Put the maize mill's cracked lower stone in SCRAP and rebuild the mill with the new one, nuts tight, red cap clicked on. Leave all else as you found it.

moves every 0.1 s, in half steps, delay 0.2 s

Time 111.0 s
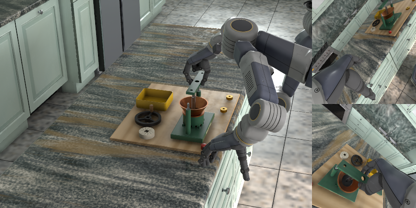C528 R533694662499600500405499532024t515528624i523567625m506567625r490542556l478541551e601704637 L541693523500600500573500432096t515512623i521395624m504394625r487393622l472396602e554621574

R563540573
R557552567
R553564561
R550572557
R548576557
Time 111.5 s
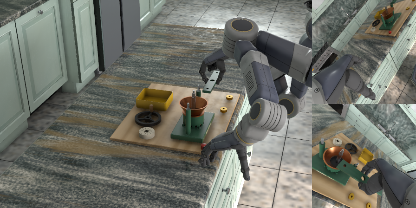C528 R549707681500600500405500532024t515528624i523567625m506567625r490542556l478542551e616709639 L541693524500600500573500432096t515512623i521395624m504394625r487393622l472396602e554621574

R545578553
R543576548
R537570541
R527556528
R518542518t501521493i499489497m500490496r500501500
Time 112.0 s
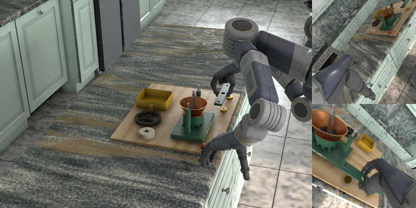C528 R561729696500600500405500532024t515528624i523567625m506567625r490542556l478542551e629710635 L541693524500600500573500432096t515512623i521395624m504394625r487393622l472396602e554621574

R510524508t500507498i500496499m500496499
R504510500t500499500i500501500m500501500r500499500
Rt500498500i500502500m500502500r500499500
Rt500497500i500504500m500503500
R501500498t500496500i500504500m500504500
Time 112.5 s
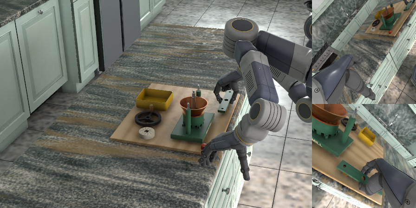C528 R563735698499600500405499532028t515526624i524569625m506569625r490542556l478542551e631710634 L541693524500600500573500432096t515512623i521395624m504394625r487393622l472396602e554621574

Rt500492500i500508500m500507500r500499502l501498504
Ri500504500m500505500r500499506l500499503
Ri500502500r500499505l501498506
R503494499l500499503
R503486499r500500502
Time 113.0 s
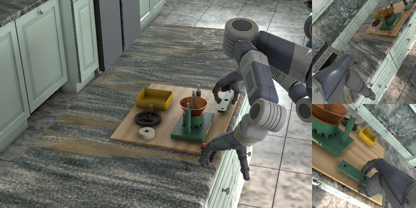C528 R563735698500600500405500532043t515518624i524576625m506576625r490541561l478540554e631710634 L541693524500600500573500432096t515512623i521395624m504394625r487393622l472396602e554621574

R501472498r500500502l500500502
R500454494501500503500r500500502
R496444483501498507500r500500502
R490444468503496514500r500500502l501500501
R484450448506496522500t500507500i500493500m500493500r500500502l501499502
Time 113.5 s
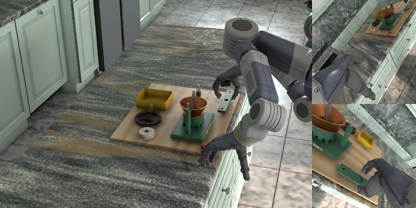C528 R562726697497600501405497531044t515517624i524576625m506576625r490540564l478540558e629710635 L541693524500600500573500432096t515512623i521395624m504394625r487393622l472396602e554621574

R478462433508496529500t500511500i500489500m500488500
R475472425508494533500t500505500i500495500m500495500l500500501
R474476422508494533500t501507499i500498499m500498499l500500499
R474476422507494535500t500499500i500498500m500498500l500501500
R473478424507494535500t500501501i500497501
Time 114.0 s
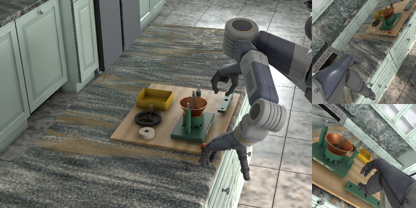C528 R555716679471595507408470525027t515526624i524568625m506568625r490540566l479539560e650707629 L542693523500600500573500432096t515512623i521395624m504394625r487393622l472396602e554621574

R473478424507494535500t500501501i500497501m500497501
R473478424510494534500t500503500i500498500
R475480429509496532500t501510497i499494498m500494498r500500499l500500499
R479488442506496528500t500502500i500499500m500499500r500500501l500499500
R485496457504496521500i500501500m500501500
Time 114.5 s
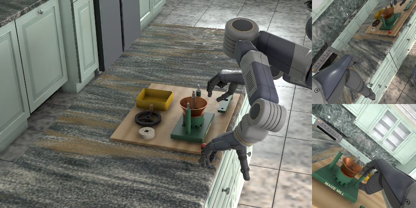C528 R546710658442581512421441517018t516530624i524563625m506563625r490540566l478540560e669699626 L541693523500600500573500432096t515512623i521395624m504394625r487393622l472396602e554621574

R491502475503498514500r500500501
R496504490
R500502496501500503500
hold
hold
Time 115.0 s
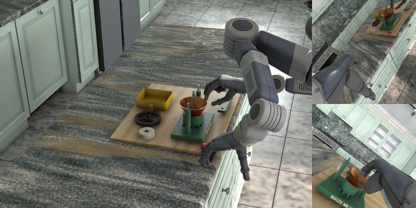C528 R542709652433573513428432514020t515530624i524564625m506564625r490540566l478539560e671697625 L541693523500600500573500432096t515512623i521395624m504394625r487393622l472396602e554621574

hold
hold
R499510502
R495522502
R488528504500498500500
R485528505t500504500i500497500m500496500
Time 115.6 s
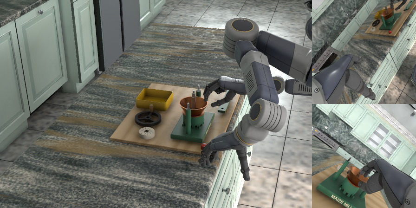C528 R542712652433573513428432514020t515530624i524564625m506564625r490540566l478539560e671697626 L541693523500600500573500432096t515512623i521395624m504394625r487393622l472396602e554621574

R486522503t500505500i500496500m500495500
R490514503t500505500i500496500m500495500
Rt500504500i500496500m500495500
Rt500504500i500496500m500495500
Rt500504500i500496500m500495500
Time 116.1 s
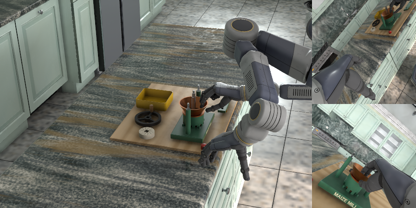C528 R538717653433573512428432514009t515535624i524560625m506558625r490540566l478539560e668700629 L541693524500600500573500432096t515512623i521395624m504394625r487393622l472396602e554621574

Rt499504500i500495500m500497500
Rt499504500i500495500m500500499
Rt500501500i500499500m500498499
Rt502518493i498492496m499490495r500500498l501501498
Rt505533481i496483491m499482490r500500497
